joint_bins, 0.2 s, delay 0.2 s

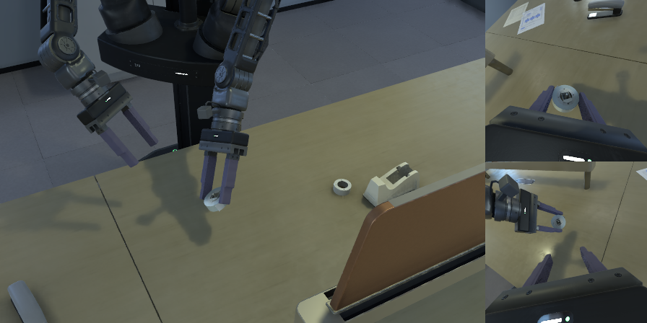R joints -29 49 -15 84 43 45 -91, 579 137 170, 7 65 -76, 99 -15 -3, 66. L joints 21 25 6 123 29 -17 -91, 590 309 94, 67 6 -74, -40 -81 -42, 57. Torso joints 527. Camera 1389 619 920, -73 -23 -65, -31 95 1

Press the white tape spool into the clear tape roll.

128 128 128 128 128 128 128 186 143 135 124 106 130 152 139 108 128
